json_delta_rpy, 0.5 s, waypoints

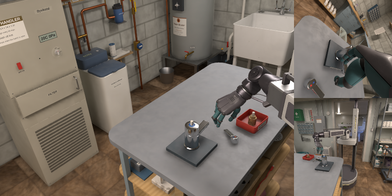R 613 -130 1008, 29 -7 -96, 27 96 1, 49, tips 15 15 122, 24 79 123, 7 79 123, -8 32 78, -18 32 70. Camera 75 590 1678, 71 -47 -53, -59 -80 -9

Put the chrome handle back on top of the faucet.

{"arm": {"position": {"x": -26.7, "y": -50.1, "z": -64.1}, "rotation": {"roll": 1.2, "pitch": 6.2, "yaw": -8.9}, "grip": 0.44, "thumb": {"thumb_x": -0.3, "thumb_y": 2.5, "thumb_z": -0.2}, "index": {"index_x": 0.0, "index_y": -1.3, "index_z": 0.0}, "middle": {"middle_x": 0.0, "middle_y": -0.1, "middle_z": 0.0}, "ring": {"ring_x": 0.0, "ring_y": -0.1, "ring_z": -0.5}, "little": {"little_x": 0.4, "little_y": 0.3, "little_z": 0.7}}}
